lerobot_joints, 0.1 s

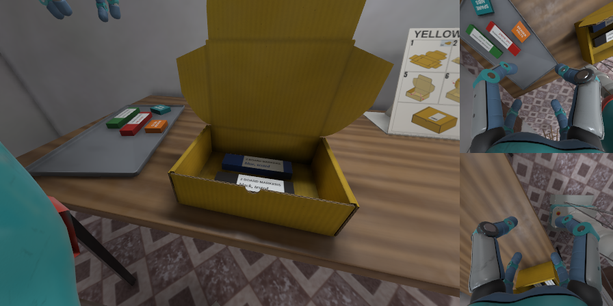R joints 93 60 -90 116 -84 75 117, 407 -198 924, 0 -1 -100, -72 70 0, 79, tips 0 -46 123, 46 0 123, 0 46 123, -46 0 123. L joints 82 124 -69 126 -64 91 -24, 266 476 1061, -1 -1 -100, 68 -73 0, 79, tips 0 46 123, 46 0 123, 0 -46 123, -47 0 123. Torso joints 413. Base. Head 40 36. Camera 144 56 1021, 62 52 -58, 64 -77 0
{"right_j1.pos": 93.5, "right_j2.pos": 60.1, "right_j3.pos": -89.7, "right_j4.pos": 116.1, "right_j5.pos": -83.5, "right_j6.pos": 74.6, "right_j7.pos": 117.3, "right_grip.pos": 63, "right_thumb_x.pos": 0.0, "right_thumb_y.pos": -46.4, "right_thumb_z.pos": 123.2, "right_index_x.pos": 46.1, "right_index_y.pos": 0.0, "right_index_z.pos": 123.0, "right_middle_x.pos": 0.0, "right_middle_y.pos": 46.1, "right_middle_z.pos": 122.8, "right_ring_x.pos": -46.1, "right_ring_y.pos": 0.0, "right_ring_z.pos": 122.9, "left_j1.pos": 82.3, "left_j2.pos": 123.7, "left_j3.pos": -69.3, "left_j4.pos": 126.4, "left_j5.pos": -64.4, "left_j6.pos": 91.1, "left_j7.pos": -24.4, "left_grip.pos": 63, "left_thumb_x.pos": 0.0, "left_thumb_y.pos": 46.2, "left_thumb_z.pos": 123.2, "left_index_x.pos": 46.5, "left_index_y.pos": 0.0, "left_index_z.pos": 123.0, "left_middle_x.pos": 0.0, "left_middle_y.pos": -46.5, "left_middle_z.pos": 123.0, "left_ring_x.pos": -46.5, "left_ring_y.pos": 0.0, "left_ring_z.pos": 123.0, "t1.pos": 413.5, "forward.pos": 0.0, "left.pos": 0.0, "turn_left.pos": 0.0, "pan.pos": 39.7, "tilt.pos": 35.8}

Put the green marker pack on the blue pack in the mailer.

{"right_j1.pos": 93.5, "right_j2.pos": 60.1, "right_j3.pos": -89.7, "right_j4.pos": 116.1, "right_j5.pos": -83.5, "right_j6.pos": 74.6, "right_j7.pos": 117.3, "right_grip.pos": 63, "right_thumb_x.pos": 0.0, "right_thumb_y.pos": -46.6, "right_thumb_z.pos": 123.1, "right_index_x.pos": 46.8, "right_index_y.pos": 0.0, "right_index_z.pos": 122.7, "right_middle_x.pos": 0.0, "right_middle_y.pos": 46.4, "right_middle_z.pos": 122.8, "right_ring_x.pos": -45.9, "right_ring_y.pos": 0.0, "right_ring_z.pos": 122.8, "left_j1.pos": 77.1, "left_j2.pos": 123.4, "left_j3.pos": -74.3, "left_j4.pos": 119.1, "left_j5.pos": -69.1, "left_j6.pos": 85.5, "left_j7.pos": -26.5, "left_grip.pos": 63, "left_thumb_x.pos": 0.0, "left_thumb_y.pos": 47.0, "left_thumb_z.pos": 123.1, "left_index_x.pos": 46.6, "left_index_y.pos": 0.0, "left_index_z.pos": 122.9, "left_middle_x.pos": 0.0, "left_middle_y.pos": -46.3, "left_middle_z.pos": 123.0, "left_ring_x.pos": -46.3, "left_ring_y.pos": 0.0, "left_ring_z.pos": 123.0, "t1.pos": 413.5, "forward.pos": -0.2, "left.pos": 0.0, "turn_left.pos": 0.0, "pan.pos": 39.6, "tilt.pos": 35.8}
